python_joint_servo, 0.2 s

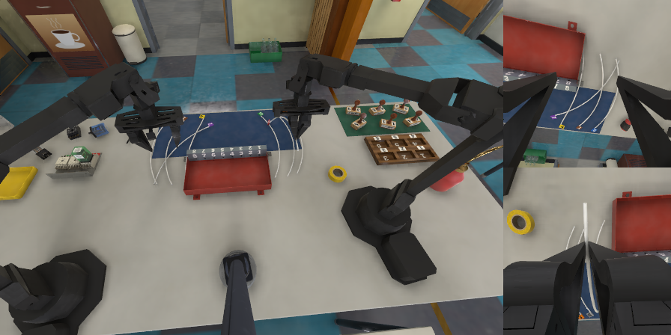R joints 37 -1 99 9 90 45, 301 -247 186, -19 4 -98, 15 99 1, 2. L joints 51 15 72 0 94 50, 328 136 214, -2 1 -100, 2 100 1, 66. Camera -91 -16 654, 55 -13 -83, -23 -97 0
right.servo_j([0.654, -0.014, 1.720, 0.149, 1.563, 0.793])
right.gripper.move(0.002)
left.servo_j([0.891, 0.254, 1.263, 0.006, 1.647, 0.875])
left.gripper.move(0.066)

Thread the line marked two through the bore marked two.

right.servo_j([0.616, 0.140, 1.483, 0.145, 1.654, 0.768])
right.gripper.move(0.000)
